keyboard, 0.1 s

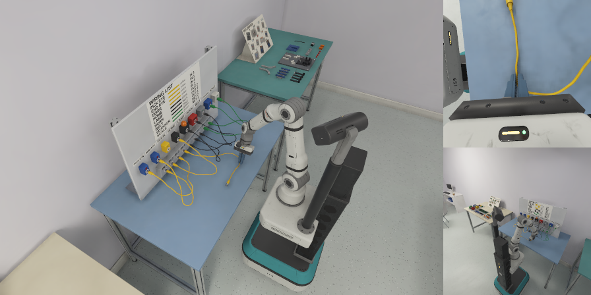R 115 1236 1064, -18 93 -33, -87 0 48, 3. Base. Camera 1254, 0 72 69, 100 0 0

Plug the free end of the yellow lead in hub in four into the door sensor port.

> x3
